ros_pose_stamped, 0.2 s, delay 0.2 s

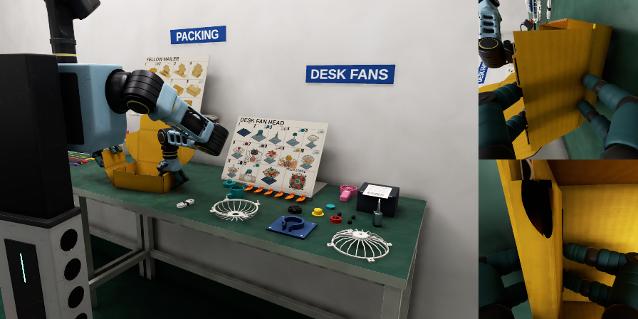R 439 -91 -4, 1 -2 -100, 0 100 -2, 8, tips 19 -12 109, 19 12 107, -19 11 108, -19 -12 108. L 435 175 110, 4 -93 -35, -2 35 -94, 49, tips 18 36 131, 19 -29 128, -19 -29 128, -19 33 131. Base. Camera -736 -784 455, 92 32 -24, 33 -94 0
right_pose: {position: {x: 0.4385, y: -0.0913, z: -0.0036}, orientation: {x: 0.000, y: 1.000, z: -0.012, w: 0.004}}
right_gripper: {position: 0.0078}
right_thumb: {thumb_x: 0.0185, thumb_y: -0.0120, thumb_z: 0.1087}
right_index: {index_x: 0.0186, index_y: 0.0119, index_z: 0.1073}
right_middle: {middle_x: -0.0186, middle_y: 0.0107, middle_z: 0.1079}
right_ring: {ring_x: -0.0186, ring_y: -0.0119, ring_z: 0.1080}
left_pose: {position: {x: 0.4350, y: 0.1747, z: 0.1101}, orientation: {x: -0.020, y: 0.822, z: -0.568, w: 0.011}}
left_gripper: {position: 0.0490}
left_thumb: {thumb_x: 0.0185, thumb_y: 0.0360, thumb_z: 0.1310}
left_index: {index_x: 0.0186, index_y: -0.0291, index_z: 0.1281}
left_middle: {middle_x: -0.0186, middle_y: -0.0290, middle_z: 0.1283}
left_ring: {ring_x: -0.0186, ring_y: 0.0333, ring_z: 0.1312}
base: {forward: 0.0000, left: 0.0000, turn_left: 0.000}

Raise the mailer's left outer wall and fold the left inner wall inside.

right_pose: {position: {x: 0.4383, y: -0.0913, z: -0.0116}, orientation: {x: 0.001, y: 1.000, z: -0.015, w: 0.000}}
right_gripper: {position: 0.0061}
right_thumb: {thumb_x: 0.0185, thumb_y: -0.0104, thumb_z: 0.1075}
right_index: {index_x: 0.0186, index_y: 0.0121, index_z: 0.1072}
right_middle: {middle_x: -0.0186, middle_y: 0.0092, middle_z: 0.1071}
right_ring: {ring_x: -0.0186, ring_y: -0.0099, ring_z: 0.1069}
left_pose: {position: {x: 0.4343, y: 0.1321, z: 0.1262}, orientation: {x: -0.022, y: 0.797, z: -0.603, w: 0.009}}
left_gripper: {position: 0.0535}
left_thumb: {thumb_x: 0.0185, thumb_y: 0.0371, thumb_z: 0.1305}
left_index: {index_x: 0.0186, index_y: -0.0322, index_z: 0.1256}
left_middle: {middle_x: -0.0186, middle_y: -0.0324, middle_z: 0.1259}
left_ring: {ring_x: -0.0186, ring_y: 0.0330, ring_z: 0.1302}
base: {forward: 0.0000, left: 0.0001, turn_left: 0.000}
